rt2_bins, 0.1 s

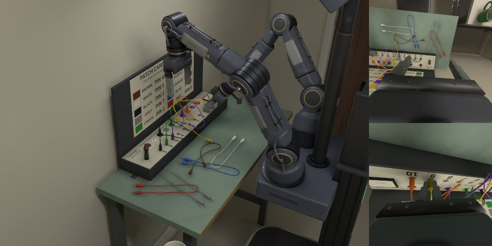R 566 -181 83, 62 22 -76, -34 94 0, 10. L 434 281 434, -7 -1 -100, 1 100 -1, 100. Base. Camera -248 1397 1110, 43 -73 -53, -86 -51 0

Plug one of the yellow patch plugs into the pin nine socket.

0 128 128 128 128 128 128 201 128 128 128 128 128 128 23 128 128 128
